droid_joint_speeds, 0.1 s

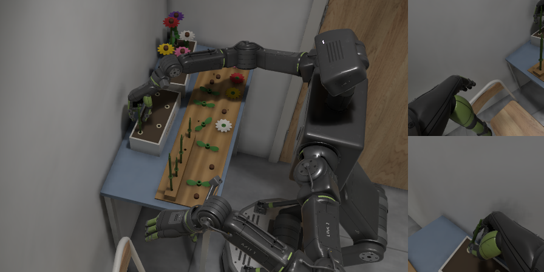R joints 68 20 -62 66 67 -53 30, 647 -20 917, -7 42 -91, 96 26 4, 10, tips 15 29 125, 16 65 126, 7 44 73, -10 41 65, -21 39 59. L joints 54 104 -38 116 94 -67 19, 382 448 1071, 0 0 -100, -100 0 0, 96, tips 15 12 123, 21 -106 124, 4 -106 125, -13 -107 122, -28 -104 102. Torso joints 395. Base. Camera 221 992 2254, 11 -60 -80, -97 -25 5

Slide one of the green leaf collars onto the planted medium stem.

[0.06, 0.05, 0.04, 0.04, 0.05, -0.08, -0.01, 0.82, 0.000, -0.026, 0.000, 0.001, 0.026, 0.000, 0.000, 0.000, 0.000, 0.000, 0.000, 0.000, 0.000, 0.000, 0.000, 0.00, 0.00, 0.00, 0.00, 0.00, 0.00, 0.00, 0.00, 0.000, 0.000, 0.000, 0.000, 0.000, 0.000, 0.000, 0.000, 0.000, 0.000, 0.000, 0.000, 0.000, 0.000, 0.000, 0.000, 0.000, 0.000, 0.00]
